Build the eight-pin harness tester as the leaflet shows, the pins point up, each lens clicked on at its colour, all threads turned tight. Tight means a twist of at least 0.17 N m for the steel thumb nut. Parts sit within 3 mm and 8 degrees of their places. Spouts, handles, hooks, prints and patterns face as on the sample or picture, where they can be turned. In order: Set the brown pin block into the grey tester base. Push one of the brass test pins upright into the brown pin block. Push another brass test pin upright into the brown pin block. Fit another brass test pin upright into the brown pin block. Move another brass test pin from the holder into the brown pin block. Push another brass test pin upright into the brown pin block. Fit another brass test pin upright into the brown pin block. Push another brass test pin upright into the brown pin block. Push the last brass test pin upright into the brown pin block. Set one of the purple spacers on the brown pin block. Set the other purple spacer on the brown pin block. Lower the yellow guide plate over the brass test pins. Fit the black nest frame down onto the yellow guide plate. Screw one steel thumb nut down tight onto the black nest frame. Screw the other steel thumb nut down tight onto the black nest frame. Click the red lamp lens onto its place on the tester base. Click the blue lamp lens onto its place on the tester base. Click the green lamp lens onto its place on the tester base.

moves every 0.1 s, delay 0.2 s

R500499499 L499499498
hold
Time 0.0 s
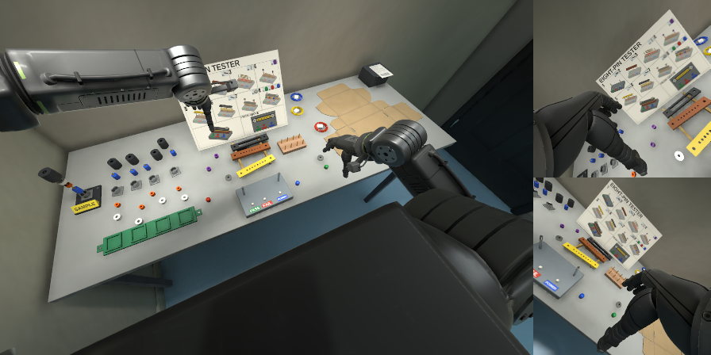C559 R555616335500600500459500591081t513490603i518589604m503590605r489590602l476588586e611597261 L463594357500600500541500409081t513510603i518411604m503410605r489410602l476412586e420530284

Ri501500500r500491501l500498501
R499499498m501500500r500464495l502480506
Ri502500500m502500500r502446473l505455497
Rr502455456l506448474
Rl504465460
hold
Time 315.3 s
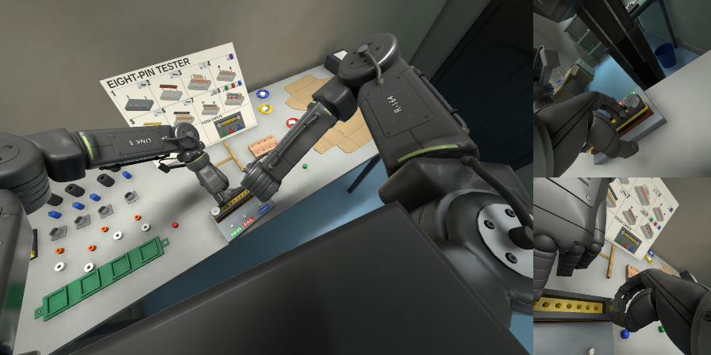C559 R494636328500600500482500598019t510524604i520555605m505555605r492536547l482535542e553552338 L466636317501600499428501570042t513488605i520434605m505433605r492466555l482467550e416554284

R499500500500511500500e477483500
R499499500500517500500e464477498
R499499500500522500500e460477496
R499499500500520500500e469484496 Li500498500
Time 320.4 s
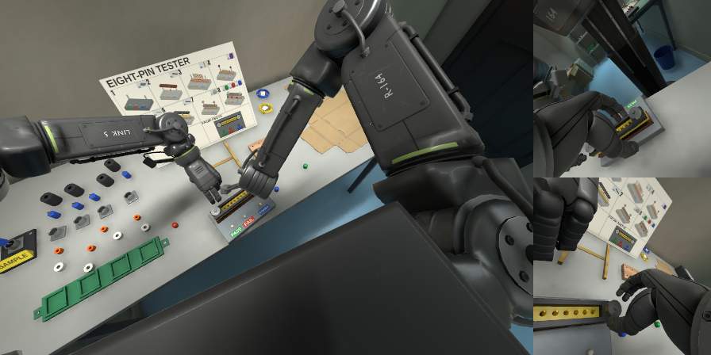C559 R495632328500600500485500599034t513516604i520562605m505562605r492534555l482533550e538534335 L462625313500600501428500570042t513488605i520433606m505433605r492466555l482467550e411546280

R500499499500476500500e540516504 L480481480
R501499499500476500500e542517502 L488489488
R501500500500476500500e540515500 L495495494
R501500500500476501500e540515498
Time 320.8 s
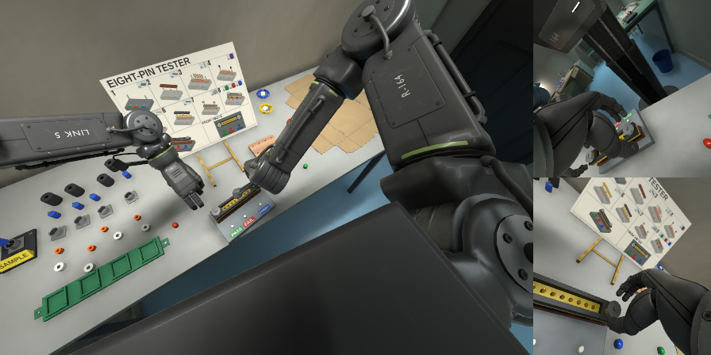C559 R495632328500600500458500591034t513516604i520562605m505562605r492534555l482533550e550537337 L454617306500600501428500570042t513488605i520433606m505433605r492466555l482467550e402539272

R501502500500476501500e539514497
R501502499500476501500e536516495
R501503499500476500500e531516494
R500503499500476500500e529514494
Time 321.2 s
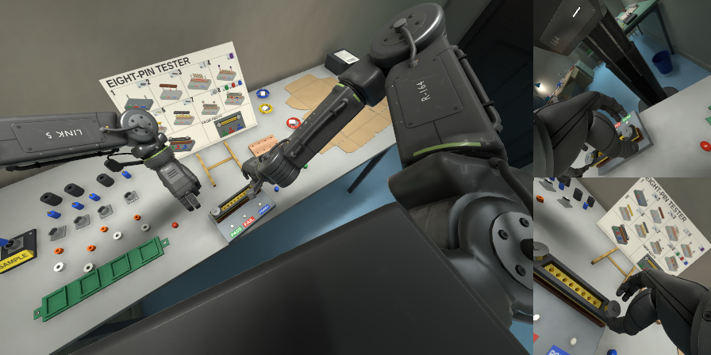C559 R495632328500600500434500575034t513516604i520562605m505562605r492534555l482533550e563542337 L453616305500600500428500570042t513488605i520433606m505433605r492466555l482467550e400538270

R500504500500476500500e524512494
R500506500500476501500e520512495
R501507499500477501500e515509495
R501505499500484501500e509506497
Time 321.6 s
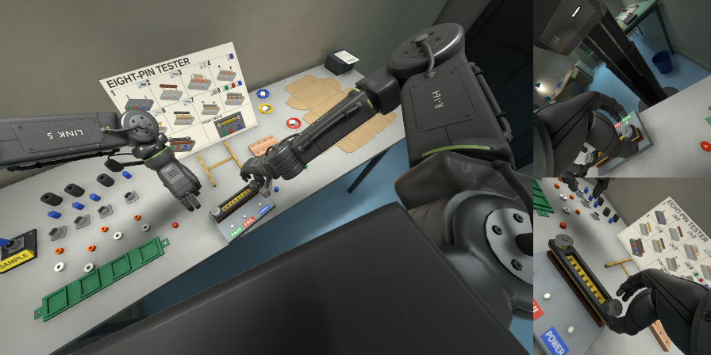C559 R495634328501600500415501553034t513516604i520562605m505562605r492534555l482533550e573547335 L453616305500600500428500570042t513488605i520433606m505433605r492466555l482467550e400538270

hold
R500500499500497500500
hold
hold
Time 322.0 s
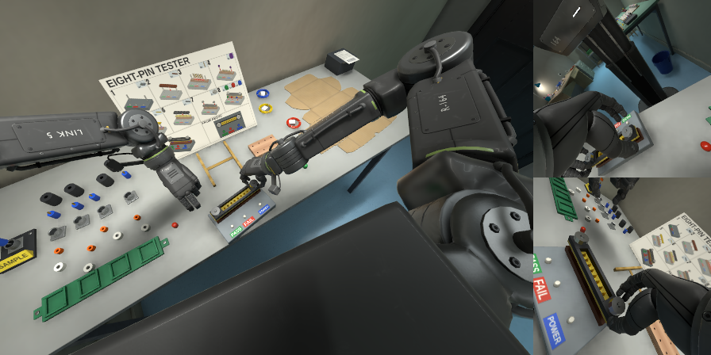C559 R495635328500600500407500537034t513516604i520562605m505562605r492534555l482533550e577549333 L453616305500600500428500570042t513488605i520433606m505433605r492466555l482467550e400538270

hold
R500500499
L500499498
L499499498
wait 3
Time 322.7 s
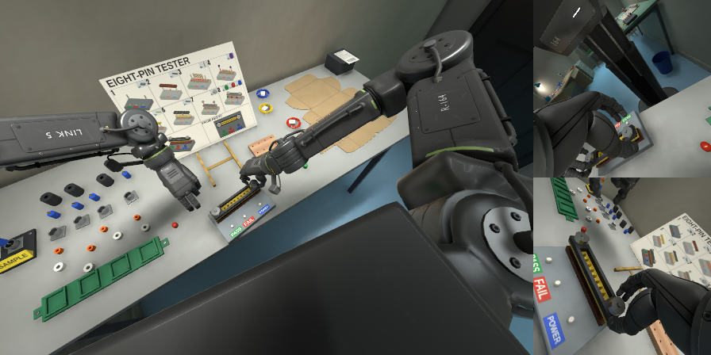C559 R495635328500600500407500537034t513516604i520562605m505562605r492534555l482533550e577549333 L453616305500600500428500570042t513488605i520433606m505433605r492466555l482467550e400538270

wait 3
L502499499500499499500
L507499499501496495500
L516498501502491488500
L526495504504483479500e486515487
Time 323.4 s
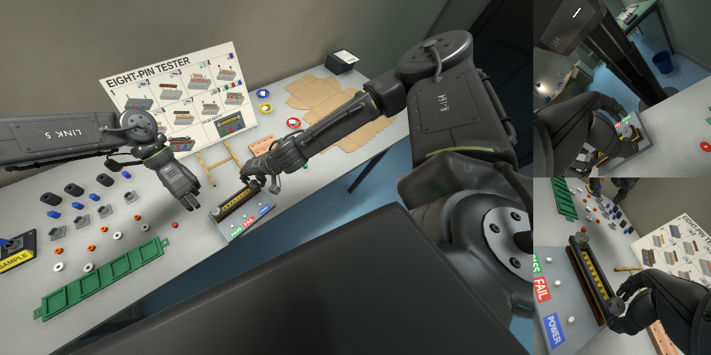C559 R495635328500600500407500537034t513516604i520562605m505562605r492534555l482533550e577549333 L453616305501600500428500569042t513488605i520433606m505433605r492466555l482467550e400538270

L534490510506473471500e479521478
L534481518507462465500e474527469
L524473528507451462500e470533459
L504468537505441462500e469536449
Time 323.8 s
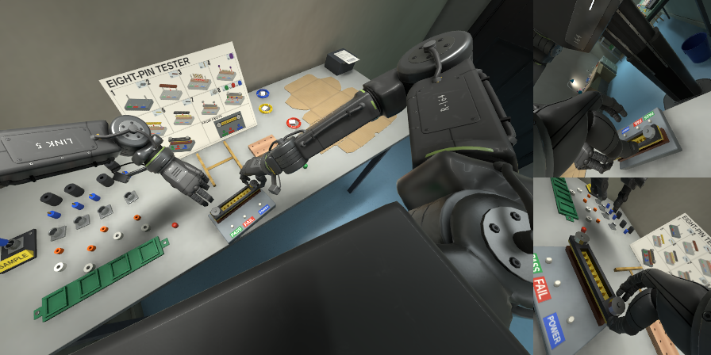C559 R495636328500600500407500537034t513516604i520562605m505562605r492534555l482533550e577549333 L463614307524597508417517552042t513488605i520433606m505433605r492466555l482467550e396542266

L476469543501433465500e470535440
L446478541496427471500e473534431
L418494529488424478500e478530425
L399511509480425485500e484522423
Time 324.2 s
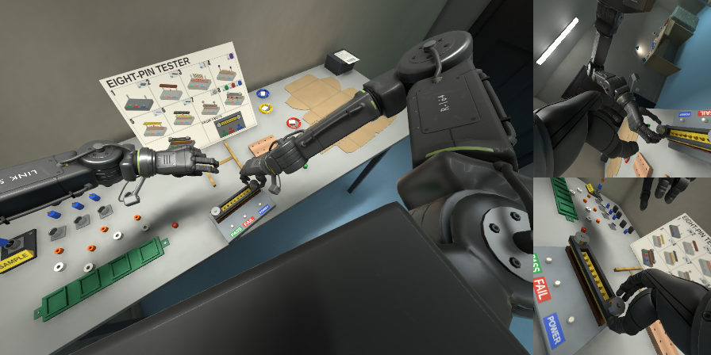C559 R495635328500600500407500537034t513516604i520562605m505562605r492534555l482533550e577549334 L464603321547580539415553493042t513488605i520433606m505433605r492466555l482467550e386552251

L392527484473430492500e490513424
L396537458467437497500e495503427
L409541438464446500500e500497435
L425538427464455501500e503491443
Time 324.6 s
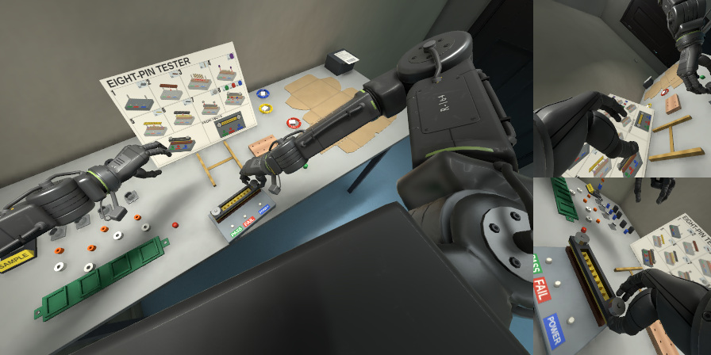C559 R495636328500600500407500537034t513516604i520562605m505562605r492534555l482533550e577549334 L431607324520585550463553424042t513488605i520433606m505433605r492466555l482467550e380560225

L444532426466465502500e505490454
L461523433470474502500
L476515447477482501500
L487508466485490501500
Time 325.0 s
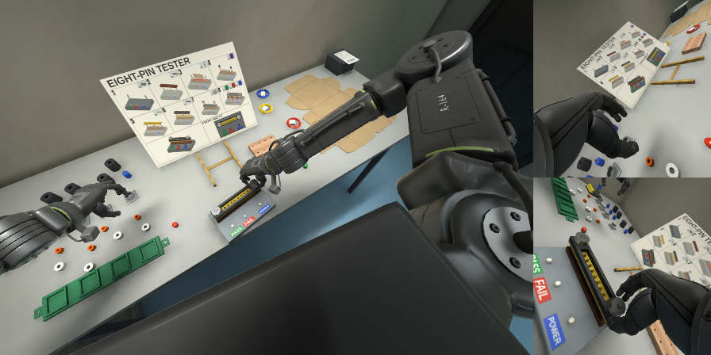C559 R495635328500600500407500537034t513516604i520562605m505562605r492534555l482533550e577549334 L405620300502599517510517402042t513488605i520433606m505433605r492466555l482467550e381558205

hold
L499501494
hold
hold
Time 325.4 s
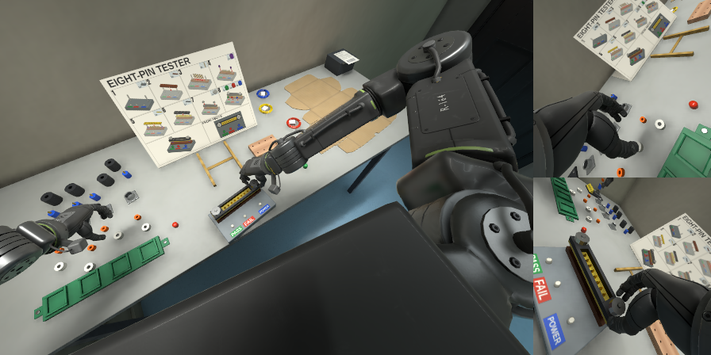C559 R495636328500600500407500537034t513516604i520562605m505562605r492534555l482533550e577549334 L400623289500600500521500402042t513488605i520433606m505433605r492466555l482467550e382555198

hold
hold
hold
L502499500
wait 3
L512499505500499500500t500499500i500502500m500501500
